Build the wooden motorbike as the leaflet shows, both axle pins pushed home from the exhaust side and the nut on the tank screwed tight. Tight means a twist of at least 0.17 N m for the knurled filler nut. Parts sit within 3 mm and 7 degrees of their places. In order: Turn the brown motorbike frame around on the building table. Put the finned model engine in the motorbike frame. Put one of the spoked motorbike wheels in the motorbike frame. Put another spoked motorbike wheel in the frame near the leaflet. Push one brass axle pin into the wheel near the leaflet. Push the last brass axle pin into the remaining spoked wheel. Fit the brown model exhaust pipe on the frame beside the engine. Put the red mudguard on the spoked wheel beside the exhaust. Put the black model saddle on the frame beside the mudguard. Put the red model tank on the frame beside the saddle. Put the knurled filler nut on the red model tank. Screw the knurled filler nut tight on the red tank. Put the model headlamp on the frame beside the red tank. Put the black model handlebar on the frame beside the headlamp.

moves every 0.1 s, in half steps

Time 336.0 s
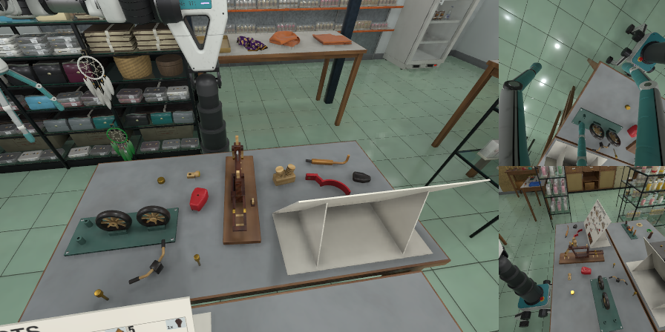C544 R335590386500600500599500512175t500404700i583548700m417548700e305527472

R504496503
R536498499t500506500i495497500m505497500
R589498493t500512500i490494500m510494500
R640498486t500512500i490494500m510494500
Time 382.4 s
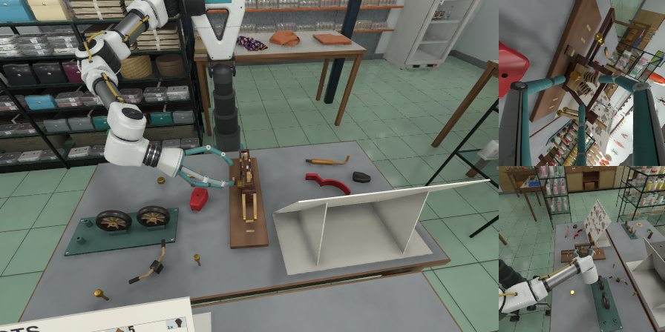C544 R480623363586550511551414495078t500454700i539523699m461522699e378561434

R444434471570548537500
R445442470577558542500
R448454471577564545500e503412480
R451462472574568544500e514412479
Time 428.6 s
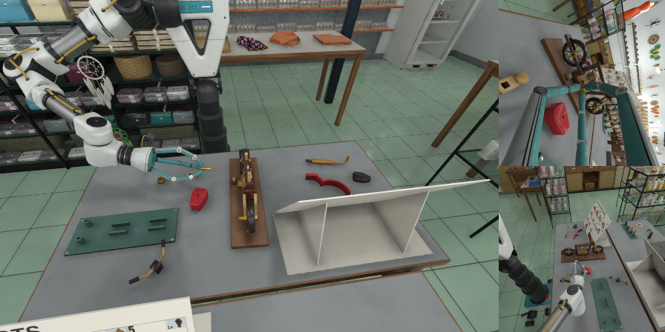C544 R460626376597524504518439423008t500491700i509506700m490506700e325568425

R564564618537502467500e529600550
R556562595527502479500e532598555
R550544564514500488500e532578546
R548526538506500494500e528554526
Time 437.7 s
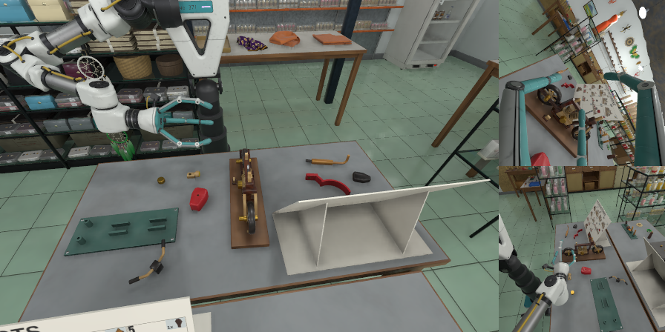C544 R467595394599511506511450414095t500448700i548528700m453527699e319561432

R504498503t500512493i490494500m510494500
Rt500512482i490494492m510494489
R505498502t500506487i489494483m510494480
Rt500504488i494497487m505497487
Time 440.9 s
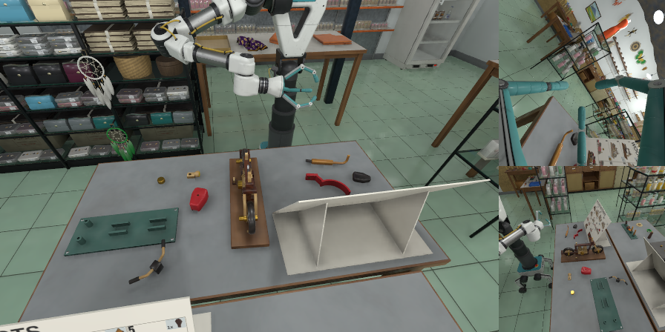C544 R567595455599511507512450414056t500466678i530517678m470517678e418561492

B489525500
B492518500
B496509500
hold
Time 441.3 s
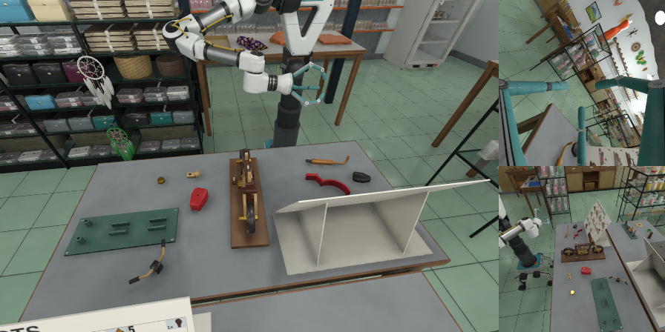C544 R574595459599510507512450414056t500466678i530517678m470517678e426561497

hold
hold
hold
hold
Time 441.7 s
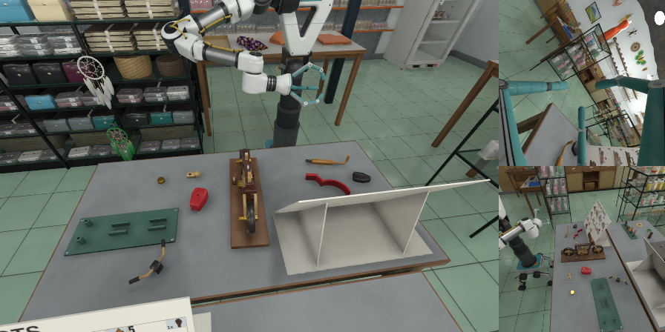C544 R573595459599510507511450414056t500466678i530517678m470517678e426561497

hold
hold
hold
hold
R502502495501500502500
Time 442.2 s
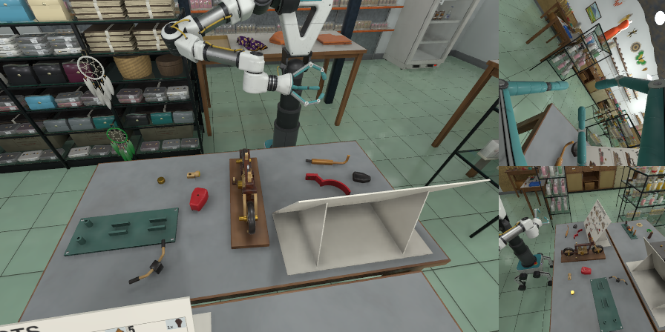C544 R574595459599510507512450414056t500466678i530517678m470517678e426562496

R500524454513496511500
R498546412525492525500
R498556387539488543500
R499554389547486557500
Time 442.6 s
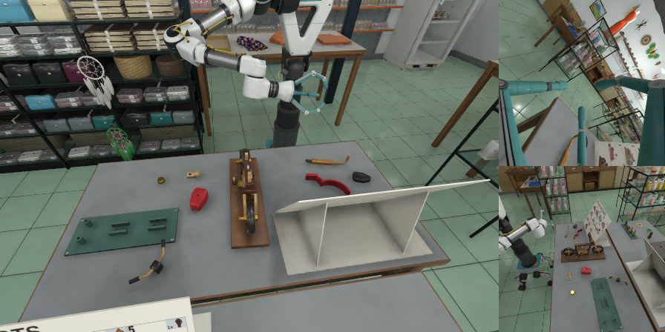C544 R573602449597520513520462410056t500466678i530517678m470517678e430563489

R501542404547486566500
R502534419545488571500e574464385
R504528427540492574500e582460387
R505524434536494576500
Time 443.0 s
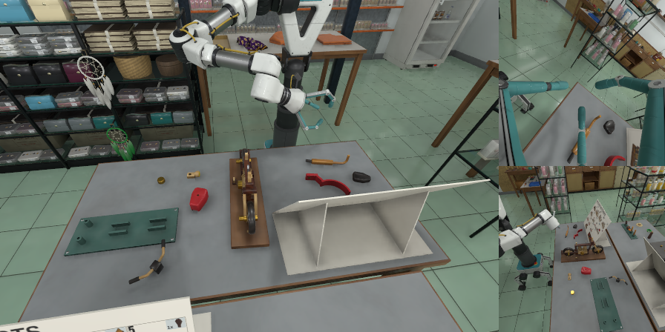C544 R572611435583548530535497406056t500466678i530517678m470517678e442559470

R507524437533496578500
R508524439529498580500
R508526439526500581500
R509528436521502582500
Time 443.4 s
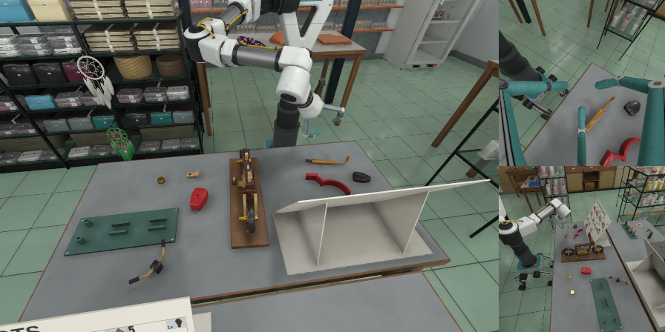C544 R571617425555572542531530410056t500466678i530517678m470517678e461553452

R510534431520506583500e665456418
R510542422515510583500e682458429
R508548414510514574500
R505552409505514563500
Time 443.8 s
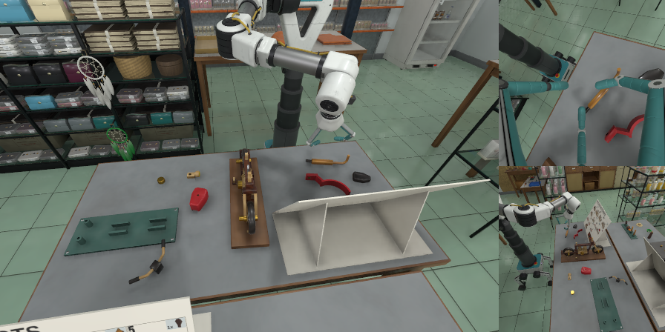C544 R570625412521584550508549413056t500466678i530517678m470517678e490547440

R501556422502512546500
R500562450500508530500
R500558479
R500540496497500506500
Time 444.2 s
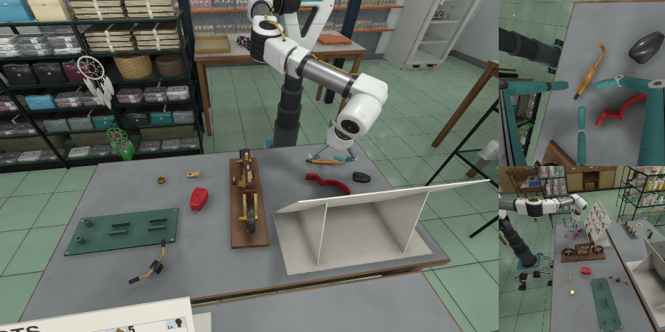C544 R569633402506586551493551414056t500466678i530517678m470517678e513549438

hold
hold
hold
hold
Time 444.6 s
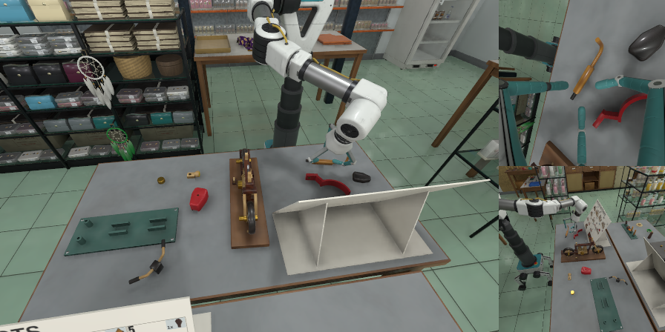C544 R569637401504587550492550414056t500466678i530517678m470517678e514550438

hold
hold
R501498506
hold
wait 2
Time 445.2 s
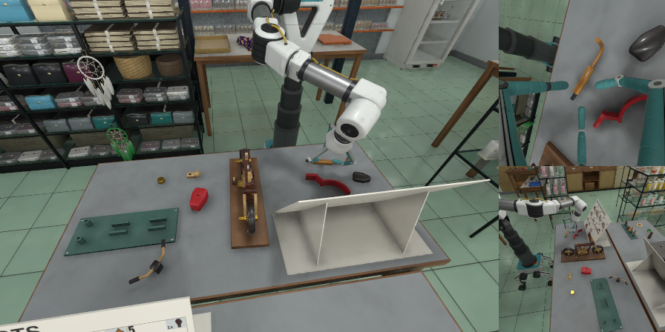C544 R569637402504587550492550414056t500466678i530517678m470517678e513550438

hold
Rt500505505
hold
Rt500505505
Rt500505504
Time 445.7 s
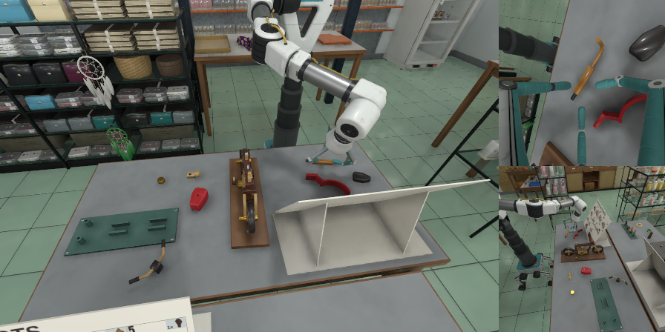C544 R569637402504587550492550414053t500470683i530517678m470517678e513550438

Rt500505504
Rt500506504
Rt500506504
Rt500506504
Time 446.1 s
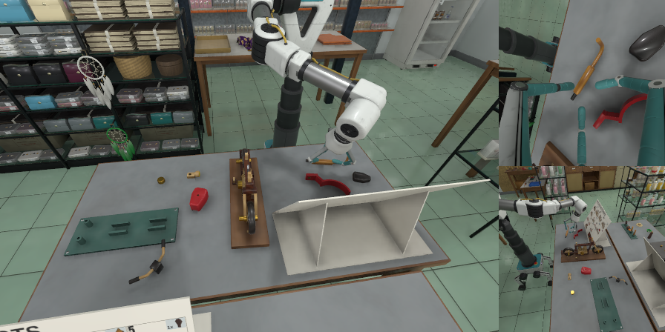C544 R569637402504587550492550414048t500478690i530517678m470517678e513550438

Rt500506504
Rt500506503
Rt500506503
Rt500503503
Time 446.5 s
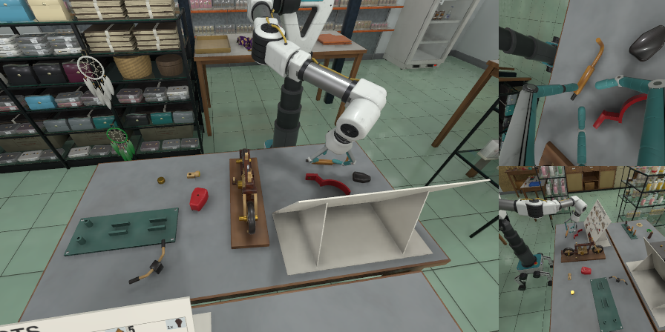C544 R569637402504587550492550414042t500486694i530517678m470517678e513550438

Rt500499504
Rt500495504
R502510512
R507532526t500498501
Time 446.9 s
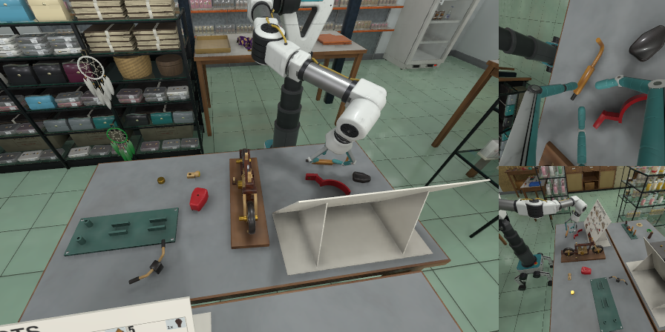C544 R569638402504587550492550414045t500483699i530517678m470517678e513551438

R508552536
R509556538e495528507
R506546533
R506534528
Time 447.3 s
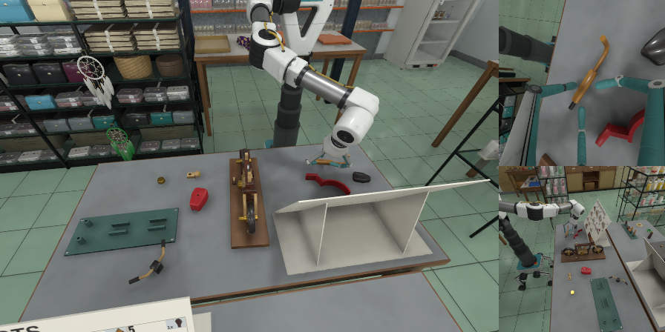C544 R570646407504587550492550414045t500482699i530517678m470517678e511555439

R502520521
R503510514
hold
hold
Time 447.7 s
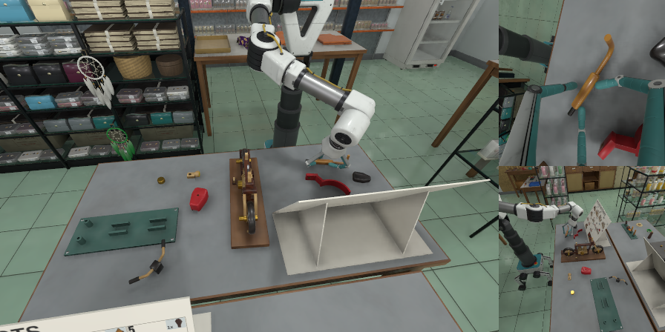C544 R571649410504587550492550414045t500482699i530517678m470517678e510556440

hold
Rt500511500
Rt500512499
Rt500513498
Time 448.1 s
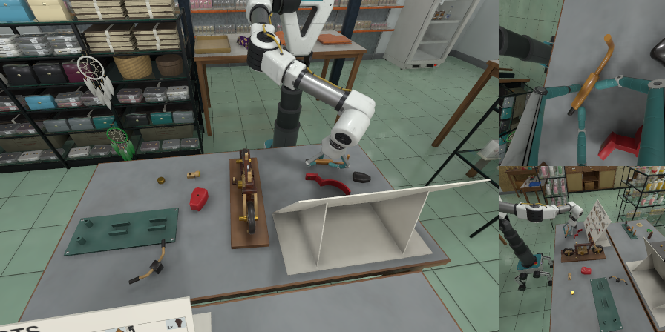C544 R571649410504587550492550414038t500493699i530517678m470517678e510556440

hold
Rt500508498
Rt500511497
Rt500513496
Rt500515495
Rt500515494
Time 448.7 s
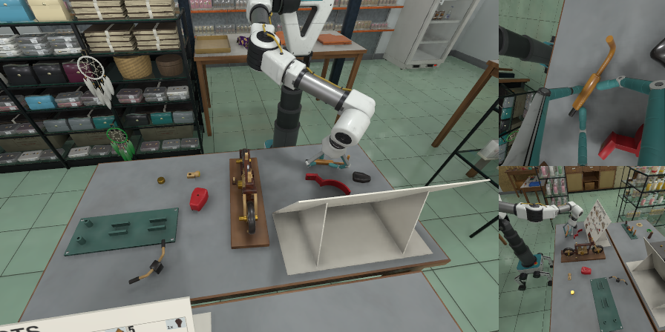C544 R571649410504587550492550414036t500498699i530520678m470520678e510556440

Rt500515493
hold
hold
R499478503
R497452506
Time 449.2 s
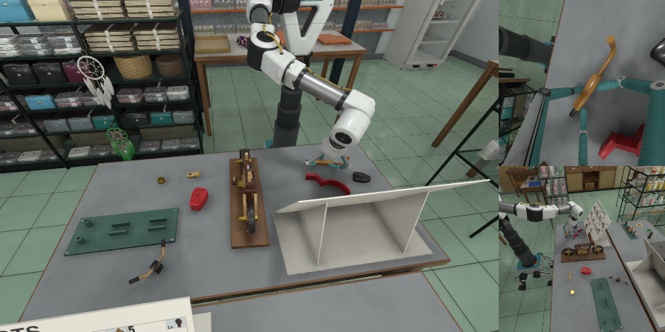C544 R571649410504587550492550414036t500500698i530521678m470521678e510556440

R488418520500502500500
R479392536500504500500e418442492
R464370551498508501500e392430497
R450356559498512501500e379422507
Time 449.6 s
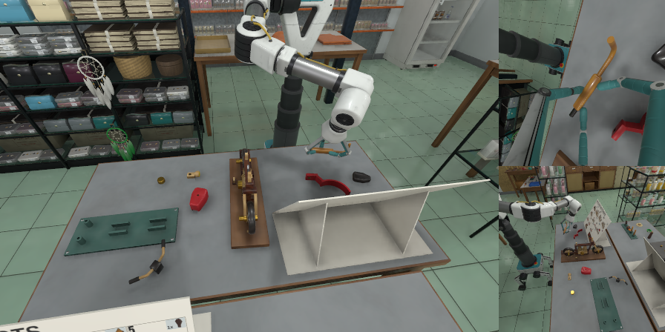C544 R568633414505587549491549413036t500500698i530522678m470521678e497547439

R437350559496518502500e369422519
R423350555497524504500e369422530
R409358549496532505500e361426546
R395364541496542505500e354430563
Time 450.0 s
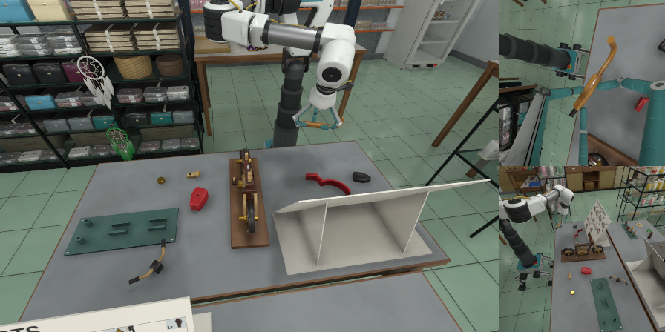C544 R556610423509589545479546414036t500500698i530522678m470521678e474534443

R379376529493552504500
R365390516493562504500
R351416499494570501500
R341440484496576500500
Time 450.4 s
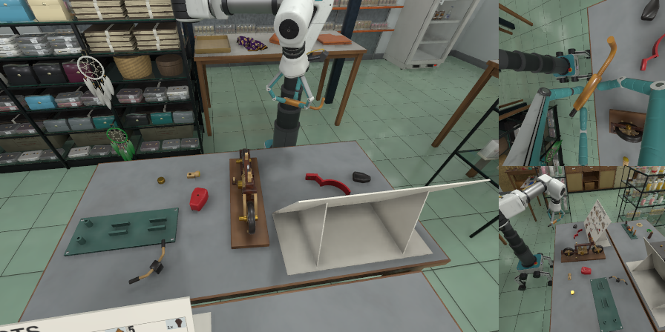C544 R535591425522591535451541423036t500500698i530522678m470521678e449525458

R338474465496580497500
R342502451500580496500e403510611
R352534437502576495500
R364558426503570494500
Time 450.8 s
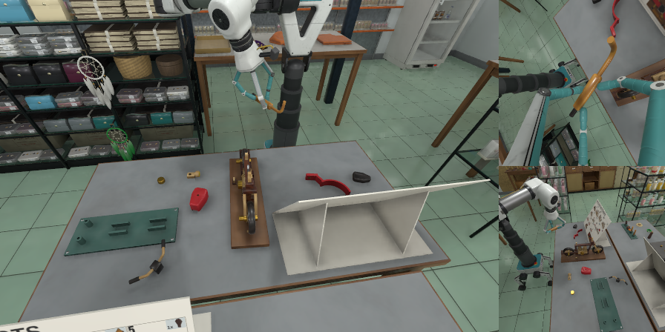C544 R509590417537590521423543452036t500500698i530522678m470521678e431526477

R380580417503560494500
R396598413502552492500
R413612411503542494500
R428620409502536495500
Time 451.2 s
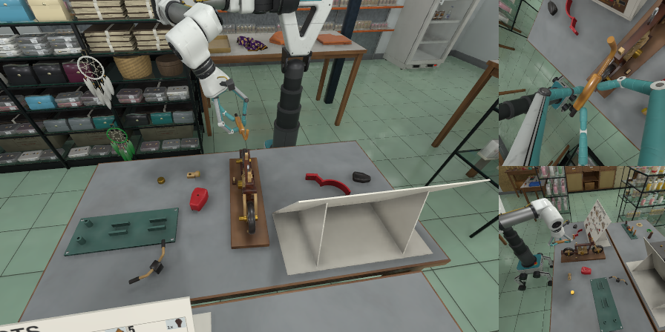C544 R491605401547588510414548480036t500500698i530522678m470521678e428531481

R445628407503526496500e545538440
R458632409501520497500e559544427
R478622421e567546423
R495606437498508501500
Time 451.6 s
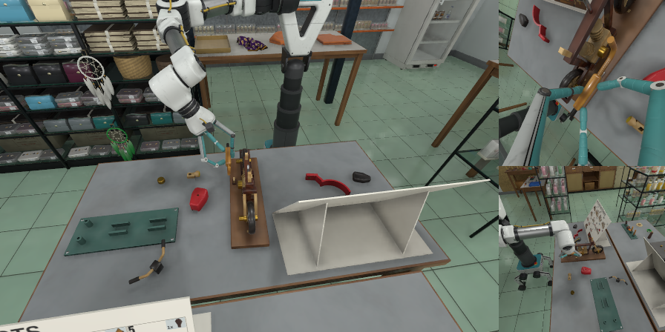C544 R483624387550586506414550492036t500500698i530522678m470521678e437538471

R519576464
R533550485
R531524499
hold
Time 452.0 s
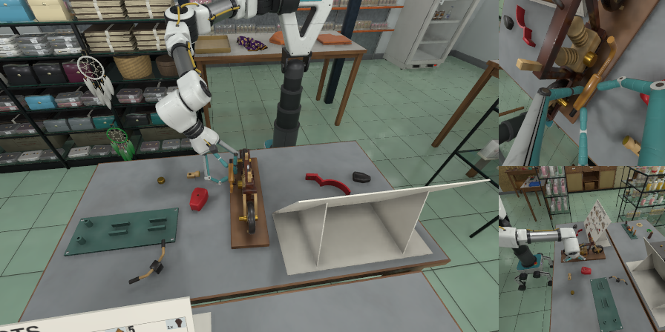C544 R486637381550587505414550494036t500500698i530522678m470521678e442543465

hold
hold
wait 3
R503494501
hold
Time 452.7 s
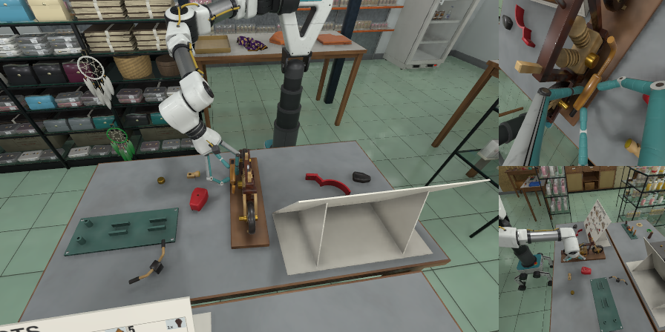C544 R487638381550587504414550493036t500500698i530522678m470521678e442543465

hold
hold
R505500504499498498500
R506502503
R506504503
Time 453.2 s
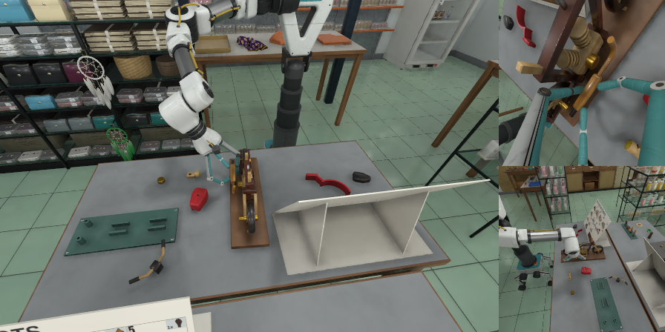C544 R487638381550586504414550493036t500500698i530522678m470521678e443544465

R505504502499500498500
R504504503
R502506504
R502506504
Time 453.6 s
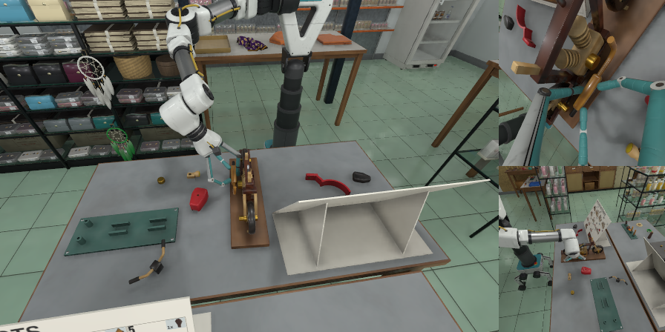C544 R488639381551586504414551493036t500500698i530522678m470521678e443544465

R502506504
hold
hold
hold
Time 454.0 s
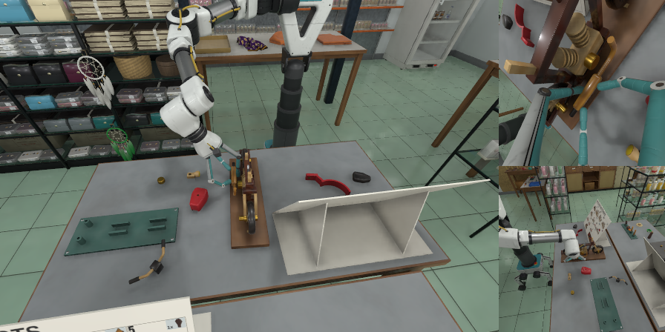C544 R488640381551586504414551492036t500500698i530522678m470521678e443545464

hold
R502502504
R502508504
R502510504
R502508504
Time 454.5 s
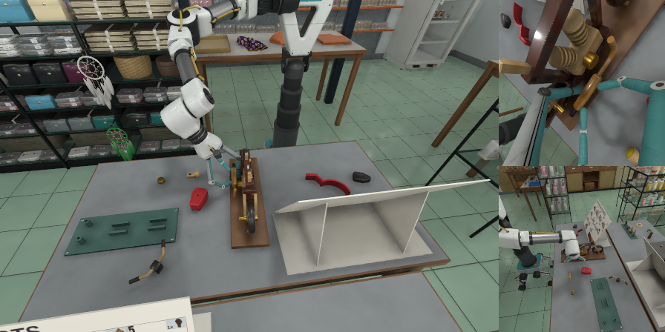C544 R488642381551586504414551492036t500500698i530522678m470522678e444546464

R502504504
hold
hold
hold
Rt500491502
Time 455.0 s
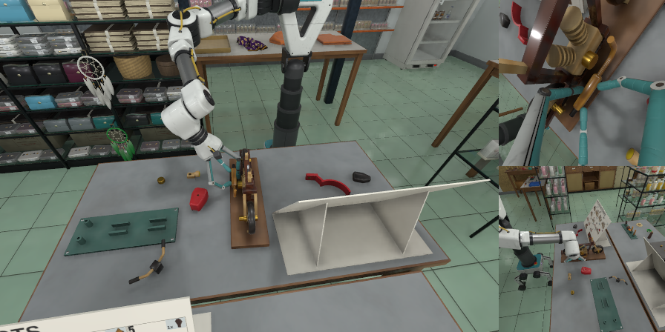C544 R488643381551586504414551492036t500500698i530522678m470522678e444546464

Rt500484504
Rt500482504
Rt500489503
Rt500497501
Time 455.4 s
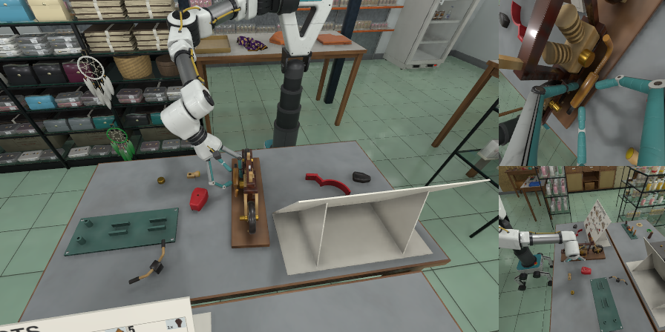C544 R488643381551586504414551493043t500485701i530517678m470517678e444546464

Rt500506500
Rt500513498
Rt500514496
Rt500503498
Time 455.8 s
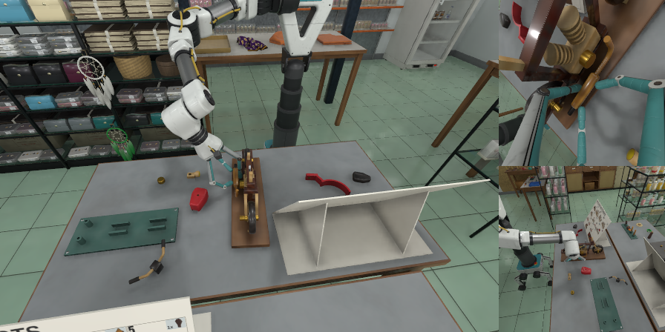C544 R488643381551586504415551492038t500494701i530517678m470517678e444546464

Rt500499498
Rt500496498
Rt500496499
Rt500497500
